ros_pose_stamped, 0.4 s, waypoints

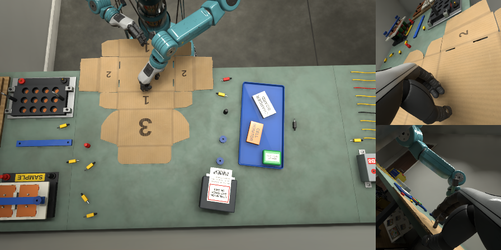R 297 -19 44, 53 52 -67, 48 47 74, 44, tips 17 16 125, 21 74 125, 4 74 125. L 465 25 21, -8 11 -99, -64 76 13, 28, tips 16 -24 124, 21 -65 125, 4 -69 125. Base. Camera 899 159 1007, -24 1 -97, 2 100 0
right_pose: {position: {x: 0.2975, y: -0.0186, z: 0.0438}, orientation: {x: 0.352, y: 0.842, z: 0.376, w: 0.157}}
right_gripper: {position: 0.0435}
right_thumb: {thumb_x: 0.0165, thumb_y: 0.0156, thumb_z: 0.1246}
right_index: {index_x: 0.0211, index_y: 0.0740, index_z: 0.1255}
right_middle: {middle_x: 0.0041, middle_y: 0.0742, middle_z: 0.1252}
left_pose: {position: {x: 0.4650, y: 0.0254, z: 0.0206}, orientation: {x: 0.341, y: -0.938, z: -0.064, w: 0.021}}
left_gripper: {position: 0.0275}
left_thumb: {thumb_x: 0.0156, thumb_y: -0.0244, thumb_z: 0.1242}
left_index: {index_x: 0.0212, index_y: -0.0653, index_z: 0.1245}
left_middle: {middle_x: 0.0044, middle_y: -0.0685, middle_z: 0.1252}
base: {forward: 0.0000, left: 0.0000, turn_left: 0.000}

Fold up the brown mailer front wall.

right_pose: {position: {x: 0.3376, y: -0.0182, z: 0.0801}, orientation: {x: 0.360, y: 0.856, z: 0.344, w: 0.143}}
right_gripper: {position: 0.0292}
right_thumb: {thumb_x: 0.0137, thumb_y: 0.0222, thumb_z: 0.1238}
right_index: {index_x: 0.0211, index_y: 0.0741, index_z: 0.1255}
right_middle: {middle_x: 0.0042, middle_y: 0.0743, middle_z: 0.1252}
left_pose: {position: {x: 0.4617, y: 0.0278, z: 0.0096}, orientation: {x: 0.340, y: -0.937, z: -0.076, w: 0.025}}
left_gripper: {position: 0.0369}
left_thumb: {thumb_x: 0.0155, thumb_y: -0.0244, thumb_z: 0.1242}
left_index: {index_x: 0.0222, index_y: -0.0790, index_z: 0.1270}
left_middle: {middle_x: 0.0043, middle_y: -0.0720, middle_z: 0.1265}
base: {forward: 0.0001, left: 0.0001, turn_left: 0.000}
